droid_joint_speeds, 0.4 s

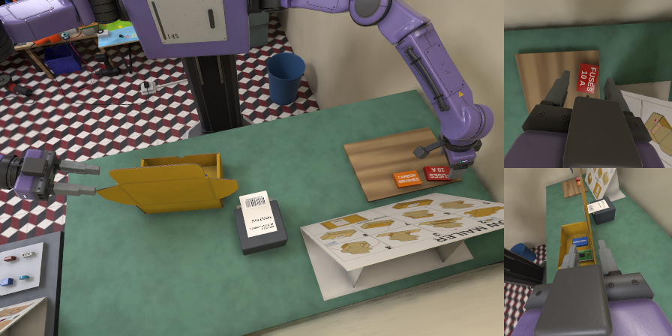R joints 108 51 63 70 16 -87 -66, 593 -208 231, -1 90 -43, 100 1 0, 39. L joints 118 46 4 47 -32 -65 86, 538 704 84, 2 40 -92, 100 -7 -1, 67. Torso joints 697. Camera 873 140 779, -46 1 -89, 6 100 -2

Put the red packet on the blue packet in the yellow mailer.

[0.00, -0.01, 0.00, -0.01, 0.00, 0.00, 0.00, 0.58, -0.05, -0.02, 0.01, -0.04, 0.01, -0.01, 0.00, 0.29, 0.000]
